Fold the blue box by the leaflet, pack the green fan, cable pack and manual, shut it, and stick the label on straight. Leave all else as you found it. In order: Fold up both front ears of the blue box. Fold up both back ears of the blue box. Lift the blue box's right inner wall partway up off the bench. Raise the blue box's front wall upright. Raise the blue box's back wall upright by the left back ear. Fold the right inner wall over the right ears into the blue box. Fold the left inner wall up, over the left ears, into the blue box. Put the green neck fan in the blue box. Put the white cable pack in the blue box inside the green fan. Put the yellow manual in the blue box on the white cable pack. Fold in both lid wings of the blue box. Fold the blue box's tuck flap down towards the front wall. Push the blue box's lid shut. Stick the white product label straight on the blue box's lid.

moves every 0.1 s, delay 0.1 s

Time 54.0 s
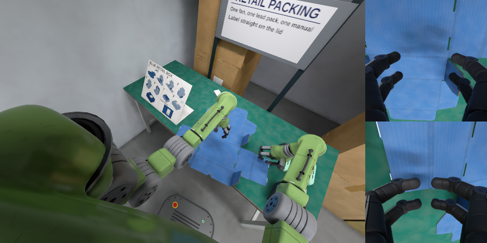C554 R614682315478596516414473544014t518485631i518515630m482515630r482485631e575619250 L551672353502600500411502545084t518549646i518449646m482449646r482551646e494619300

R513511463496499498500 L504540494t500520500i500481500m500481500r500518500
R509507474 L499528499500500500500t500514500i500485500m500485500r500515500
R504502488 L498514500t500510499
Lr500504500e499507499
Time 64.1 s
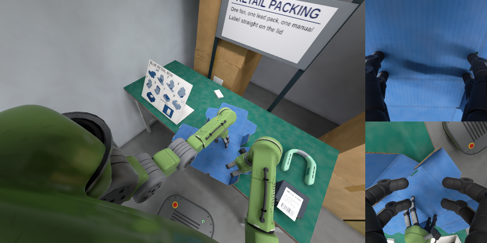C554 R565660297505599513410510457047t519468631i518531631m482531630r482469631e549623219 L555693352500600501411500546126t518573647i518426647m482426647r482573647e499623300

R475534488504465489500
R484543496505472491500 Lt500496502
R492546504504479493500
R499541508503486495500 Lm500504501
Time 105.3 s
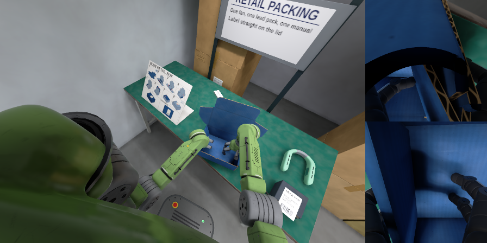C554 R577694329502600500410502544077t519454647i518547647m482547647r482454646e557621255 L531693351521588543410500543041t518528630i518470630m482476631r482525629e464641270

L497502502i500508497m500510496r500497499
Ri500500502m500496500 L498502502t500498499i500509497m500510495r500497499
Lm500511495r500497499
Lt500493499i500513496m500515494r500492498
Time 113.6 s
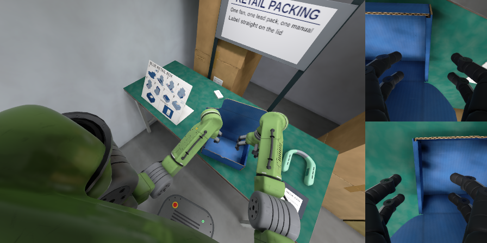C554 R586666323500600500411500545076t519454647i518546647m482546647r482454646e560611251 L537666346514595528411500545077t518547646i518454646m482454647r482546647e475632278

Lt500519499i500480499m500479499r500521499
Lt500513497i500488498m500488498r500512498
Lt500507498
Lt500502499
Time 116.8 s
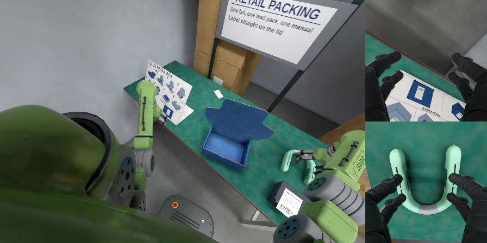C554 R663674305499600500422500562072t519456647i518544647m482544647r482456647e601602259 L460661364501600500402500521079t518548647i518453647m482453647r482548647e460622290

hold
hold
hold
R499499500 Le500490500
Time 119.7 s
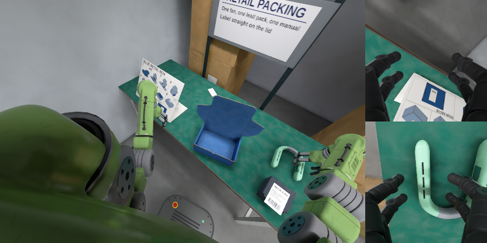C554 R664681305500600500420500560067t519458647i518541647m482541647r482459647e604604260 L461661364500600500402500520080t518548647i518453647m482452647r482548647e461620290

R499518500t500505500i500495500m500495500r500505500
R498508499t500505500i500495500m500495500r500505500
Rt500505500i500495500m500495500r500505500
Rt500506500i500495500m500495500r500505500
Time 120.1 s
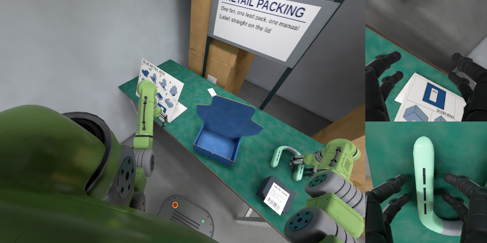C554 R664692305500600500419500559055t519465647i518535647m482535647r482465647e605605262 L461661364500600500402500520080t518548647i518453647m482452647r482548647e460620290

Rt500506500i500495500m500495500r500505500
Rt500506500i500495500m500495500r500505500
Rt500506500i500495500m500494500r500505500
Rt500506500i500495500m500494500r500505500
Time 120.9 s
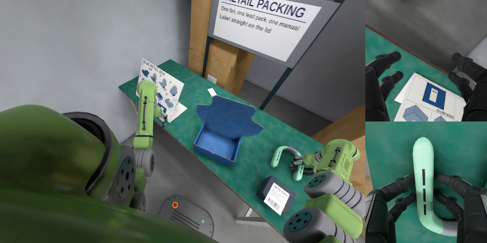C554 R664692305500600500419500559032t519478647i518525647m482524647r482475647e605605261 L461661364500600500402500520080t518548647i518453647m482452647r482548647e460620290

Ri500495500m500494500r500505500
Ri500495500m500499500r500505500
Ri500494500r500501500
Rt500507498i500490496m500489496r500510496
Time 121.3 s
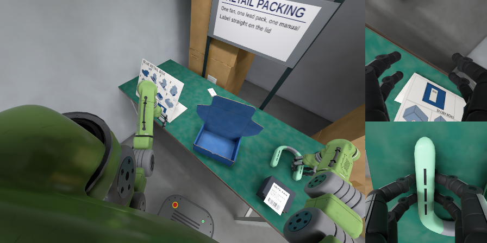C554 R664692305500600500419500559024t519479646i518519647m482519647r482480647e605605261 L461661364500600500402500520080t518548647i518453647m482452647r482548647e460620290

R499499499t500520492i500472486m500470486r500529486
Rt500532484i500458473m500456472r500544473
Rt500534481i500455469m500454468r500547469
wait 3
Rm500454468
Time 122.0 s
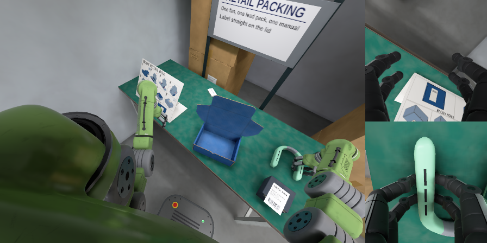C554 R664692305500600500419500559019t519482645i518517646m482517646r482482646e605605261 L461661364500600500402500520080t518548647i518453647m482452647r482548647e460620290

R499497498
hold
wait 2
R498488499
R496479500500499500500
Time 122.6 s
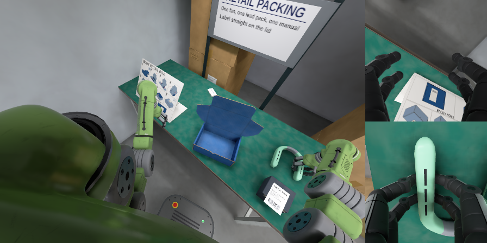C554 R664692305500600500419500559019t519482645i518517646m482517646r482482646e604605261 L461661364500600500402500520080t518548647i518453647m482452647r482548647e460620290

R487475502500495500500
R475476503500490500500
R460476505501483501500
R449476507501478501500
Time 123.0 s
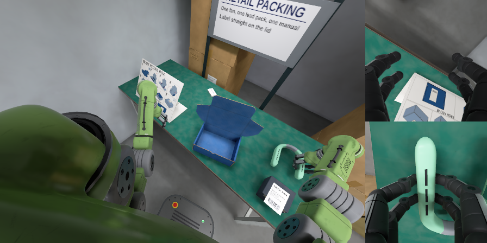C554 R659684305501600499416501554019t519483645i518517646m482517646r482482646e598607259 L460661364500600500402500520079t518548647i518453647m482452647r482548647e460620290

R444478508500476501500
R444479509500476501500
R444479509500475501500
R443479508500475502500
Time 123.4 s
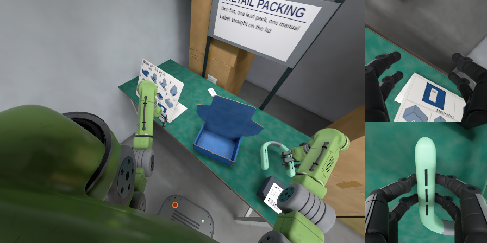C554 R642676309502600500404502528019t519483645i518517646m482517646r482482646e583612254 L461661364500600500402500520080t518548647i518453647m482452647r482548647e460620290

R444479508500475502500
R444479509500475502500
R444479509500476502500
R444480508500476501500e479498495
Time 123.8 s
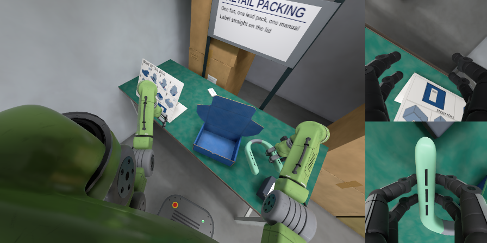C554 R616666313502600500401502489019t519483645i518517646m482517646r482482646e570613250 L461661365500600500402500520079t518548647i518453647m482452647r482548647e460620290

R444480509500475501500e480499496
R444480510500475501500
R446482517502475499500
R449486525505475496500
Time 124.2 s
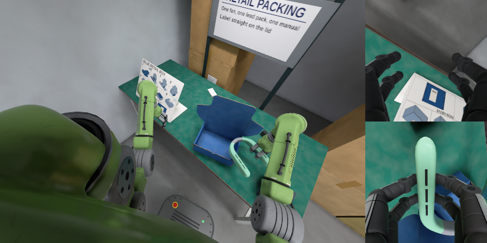C554 R596659317502600501408502460019t519483645i518517646m482517646r482482646e561613248 L461661365500600500402500520080t518548647i518453647m482452647r482548647e461620290

R454491534509476493500
R458494539512477490500
R460495542514477489500
R462496541514478490500
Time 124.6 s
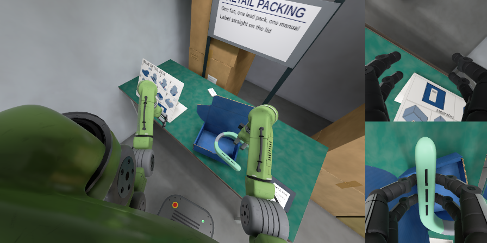C554 R574654331511598514432518429019t519483645i518517646m482517646r482482646e554616249 L461661365500600500402500520080t518548647i518453647m482452647r482548647e461620290

R468496536513481491500
R475496527510485493500
R486497515506491496500
Rt499531482m500453467r500545471
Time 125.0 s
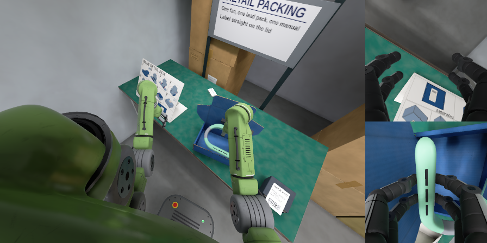C554 R561653347518592534457539419019t519483645i518517646m482517646r482482646e549621252 L461661364500600500402500520080t518548647i518453647m482452647r482548647e461620290

hold
hold
hold
hold
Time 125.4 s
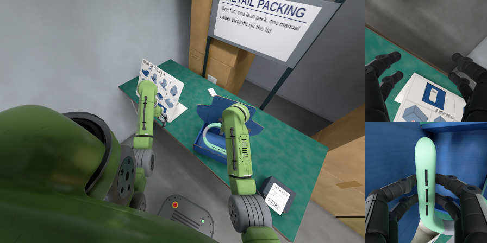C554 R560653348519591537460541418019t518483645i518517646m482517646r482482646e549621252 L461661365500600500402500520080t518548647i518453647m482452647r482548647e461620290

R501499498500500501500
R502500498
hold
R501499498499500501500
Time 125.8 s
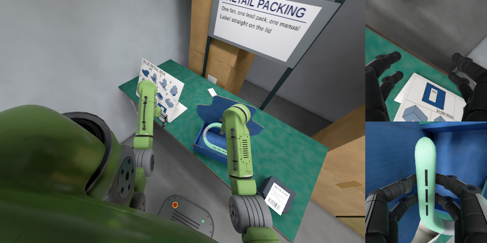C554 R560653348518591537460541418019t518483645i518517646m482517646r482482646e549621252 L461661365500600500402500520080t518548647i518453647m482452647r482548647e461620290

hold
hold
R502506503506500498500
R504514506511500495500
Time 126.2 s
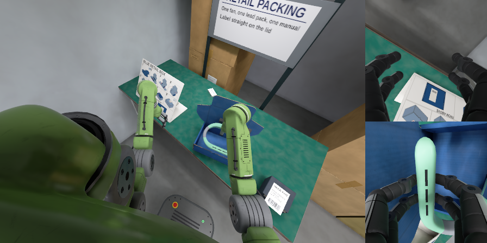C554 R560653348518591537460541418019t518483645i518517646m482517646r482482646e549621252 L461661365500600500402500520080t518548647i518453647m482452647r482548647e461620290

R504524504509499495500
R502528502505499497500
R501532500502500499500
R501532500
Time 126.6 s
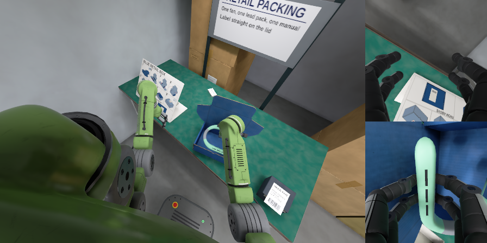C554 R562662351523585547463552423019t518483645i518517646m482517646r482483646e549627247 L461661365500600500402500520080t518548647i518453647m482452647r482548647e461620290

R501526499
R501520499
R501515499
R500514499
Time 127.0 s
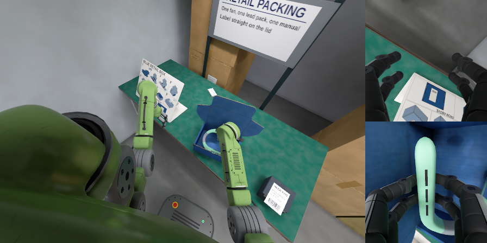C554 R562674351523585547463553424019t518483645i518517646m482517646r482483646e549630245 L461661365500600500402500520080t518548647i518453647m482452647r482548647e461620290

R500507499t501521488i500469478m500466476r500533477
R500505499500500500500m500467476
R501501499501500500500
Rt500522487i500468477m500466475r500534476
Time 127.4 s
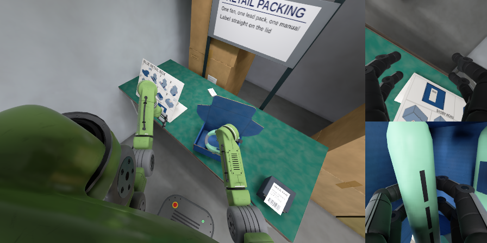C554 R562678352523585547463553424000t518494641i518503641m482503642r482494642e549631245 L461661365500600500402500520080t518548647i518453647m482452647r482548647e461620290

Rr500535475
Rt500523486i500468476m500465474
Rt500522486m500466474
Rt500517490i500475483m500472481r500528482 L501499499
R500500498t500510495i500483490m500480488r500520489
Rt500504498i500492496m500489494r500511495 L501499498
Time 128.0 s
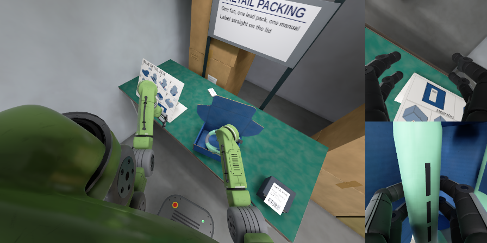C554 R562678352523585548463553424000t518494642i518503641m482503642r482494642e549631245 L461661365500600500402500520079t518548647i518453647m482452647r482548647e461620290

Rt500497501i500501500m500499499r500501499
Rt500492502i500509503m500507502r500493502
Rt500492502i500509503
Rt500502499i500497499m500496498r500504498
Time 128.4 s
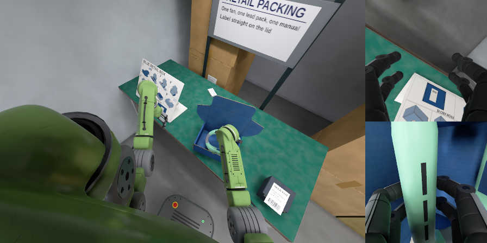C554 R562678352523585548463553424003t518488644i518507643m482507643r482491643e549631244 L461661364500600500402500520080t518548647i518453647m482452647r482548647e461620290

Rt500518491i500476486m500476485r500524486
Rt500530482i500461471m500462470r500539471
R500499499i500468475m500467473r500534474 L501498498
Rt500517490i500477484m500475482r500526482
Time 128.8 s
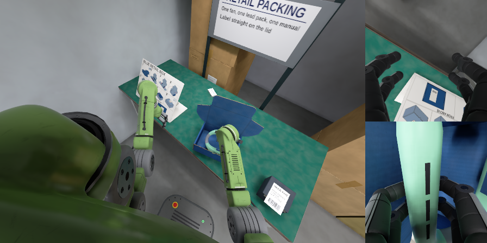C554 R562678352523585548463553424000t518492642i518502640m482503641r482494641e549631244 L461661364500600500402500520079t518548647i518453647m482452647r482548647e461620290

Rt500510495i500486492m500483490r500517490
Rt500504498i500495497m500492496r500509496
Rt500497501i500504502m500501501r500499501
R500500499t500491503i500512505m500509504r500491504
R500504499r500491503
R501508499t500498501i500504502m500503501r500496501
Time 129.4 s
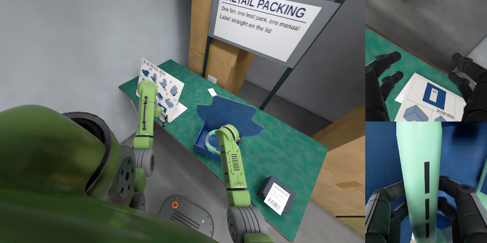C554 R562678352523585548463553424001t518489643i518506642m482506642r482491643e549631245 L461661364500600500402500520080t518548647i518453647m482452647r482548647e461620290

R501512499t500510496i500488494m500489494r500511494
R501513500t500515494i500481491m500481491r500519491
R501514500t500511496i500485493m500485493r500516493
R500512500500500500500t500504499i500495498m500493498r500507498
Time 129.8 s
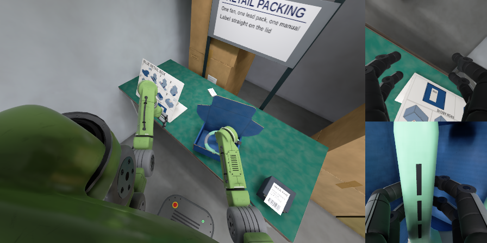C554 R562683352523585548463553424000t518491642i518504641m482505641r482493641e549632245 L461661364500600500402500520080t518548647i518453647m482452647r482548647e461620290

R500513498t500496502i500506503m500504502r500497502
R500511498t500494502i500509504m500507503r500494503
R500509498t500495502
R500506498t500502500i500499500m500498500r500502500
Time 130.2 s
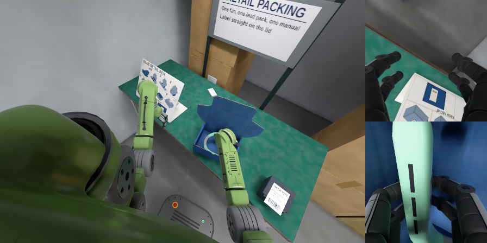C554 R563688352523585547463553424003t518487644i518507643m482507643r482491643e549633245 L461661364500600500402500520079t518548647i518453647m482452647r482548647e461620290

Rt500509497i500489496m500489496r500512495
Rt500510497i500488495m500487495r500514494
hold
hold
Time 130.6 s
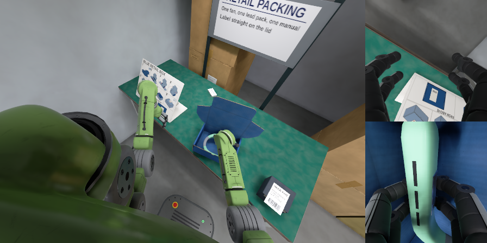C554 R563690352523585547463553424000t518490644i518505643m482505643r482492643e549633245 L461661364500600500402500520080t518548647i518453647m482452647r482548647e461620290

Rr500509497
Rt500492503i500512504m500513504r500490504
R500499499t500486503i500518504m500518504r500485504
Rt500483503i500522504m500521504r500481503
R500499499i500519501m500516501r500484501
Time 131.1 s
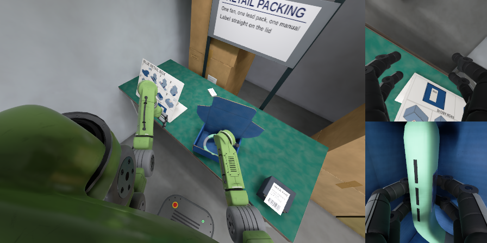C554 R562690352523585548463553424011t518485646i518512645m482512645r482488645e549633245 L461661364500600500402500520080t518548647i518453647m482452647r482548647e461620290

Ri500513500m500511500r500487500
R500496498i500506500m500504500r500491500
R500493497i500499500m500499500
R499489496i500496500
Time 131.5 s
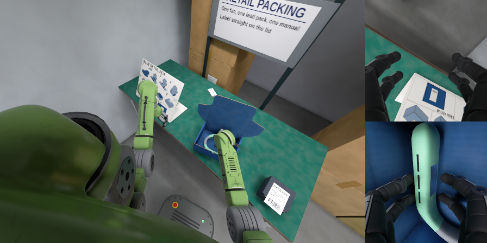C554 R562689352523585548463553424041t518474647i518531647m482529647r482473646e549633245 L461661364500600500402500520080t518548647i518453647m482452647r482548647e461620290

R499486496i500495500
R498479495r500500501
R498473494498500501500r500504500
R496464490494500503500r500505500
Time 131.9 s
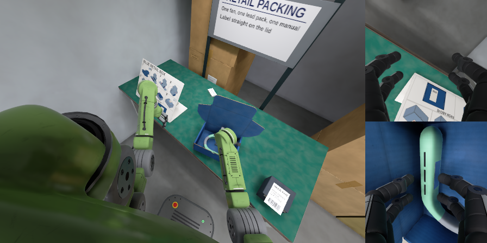C554 R562682350523585548463553424037t518474647i518526647m482526647r482469647e549633243 L461661364500600500402500520079t518548647i518453647m482452647r482548647e461620290

R495458487490500504500
R493458484488500505500
R493465484488500506500
R496478489491500504500
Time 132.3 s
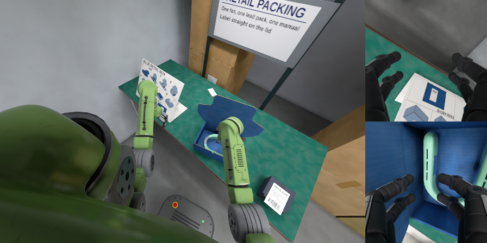C554 R559668346519591538461542418036t518474647i518526647m482526647r482473647e549627246 L461661364500600500402500520079t518548647i518453647m482452647r482548647e461620290

R499491495
hold
hold
hold
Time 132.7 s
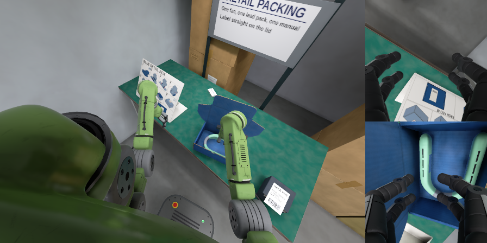C554 R558663343515594531459535415036t518474647i518526647m482526647r482474647e549624249 L461661364500600500402500520080t518548647i518453647m482452647r482548647e461620290

hold
R500500498
hold
hold
R500500499
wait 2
R511499489500509502500t500496500i500505500m500504500r500496500 L497493505500495501500t500501500i500498500m500499500r500501500
R523498478499518504500t500490500i500510500m500510500r500490500 L495486512500490501500
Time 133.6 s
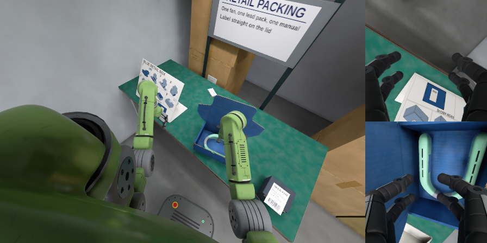C554 R558663343515594531459534415036t518474647i518526647m482526647r482474647e549624249 L461661364500600500402500520080t518548647i518453647m482452647r482548647e461620290

R536498468499526506500t500485500i500515500m500515500r500485500 L492479520501485500500i500499500
R544498462499531507500t500483500i500518500m500518500r500482500e505500490 L490474525501482500500m500499500e497474526
R548498458498535508500t500487500i500514500m500514500 L489471528500479500500
R549497457498536508500 L488469530500478500500
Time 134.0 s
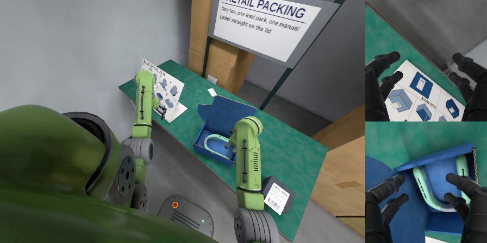C554 R571663332517595524431529434064t518460647i518539647m482539647r482461647e552624242 L458654372499600500400499501082t518549647i518451647m482452647r482549647e460613298

R548498457498536507500 L487469531501477500500
R549498457498536507500 L487468532501477500500
R549498457498536507500 L487469531501477500500
R549498457498536508500r500499500 L487468531501477500500
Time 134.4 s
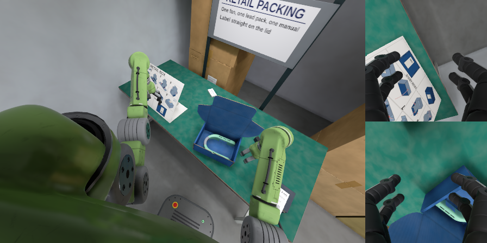C554 R593663312515598513403517482079t518452647i518547647m482547647r482453647e555623236 L452641387500600499406500465082t518549647i518451647m482451647r482549647e458600311

R549498457497536508500 L488468531501477500500
R550498457497536507500e509494502 L488468530501477500500e493469532
R549497457498536507500e510499502 L488469529501478500500e493470531
R547497459498534507500e511501502 L489472527501480500500e494471528
